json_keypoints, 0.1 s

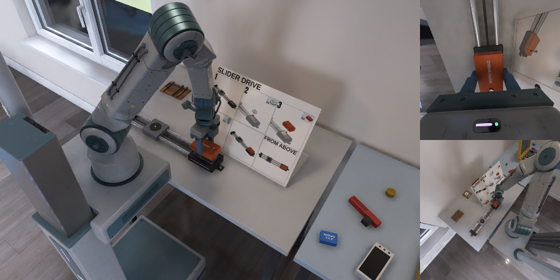R 337 -148 81, 0 0 -100, 100 -1 0, 55. Base. Camera -325 -625 960, 57 39 -72, 57 -82 0
{"arm": {"points": [337.3, -147.7, 200.9, 299.5, -147.0, 80.9, 375.0, -148.1, 80.9]}, "base": [0.0, 0.0, 0.000]}

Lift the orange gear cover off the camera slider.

{"arm": {"points": [336.3, -157.2, 226.8, 303.7, -156.3, 106.8, 369.0, -157.1, 106.8]}}
